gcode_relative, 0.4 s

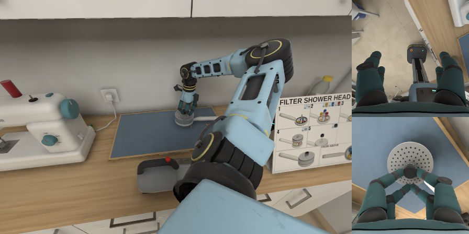R 287 -624 85, 0 0 -100, -25 -97 0, 19, tips 19 -18 130, 19 18 131, -19 5 130, -19 -5 130. L 518 147 431, 0 0 -100, 0 -100 0, 112, tips 19 66 131, 19 -66 131, -19 -66 131, -19 66 131. Base. Head -64 40. Camera 90 -79 532, 34 -69 -64, -90 -44 0

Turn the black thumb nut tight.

T1 G91 G1 X12.5 Y9.7 Z-2.9 A-0.3 B0.0 C-50.5 S4.6
T2 G91 G1 X-0.4 Y0.1 Z0.0
